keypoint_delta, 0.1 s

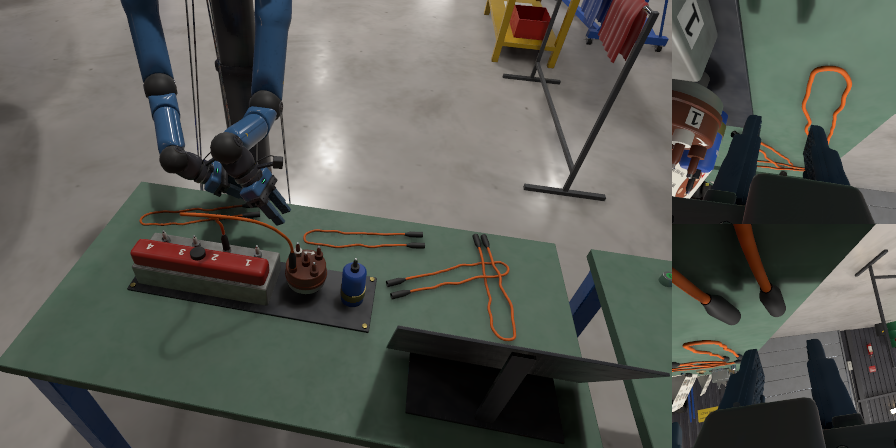R -237 865 1027, 81 57 13, -15 0 99, 37. L -115 803 860, 56 82 -14, 25 0 97, 37. Base. Camera 930, 2 70 72, 100 -3 0

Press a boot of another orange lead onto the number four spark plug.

R504515500499499504501499496 L500500500 B500500500
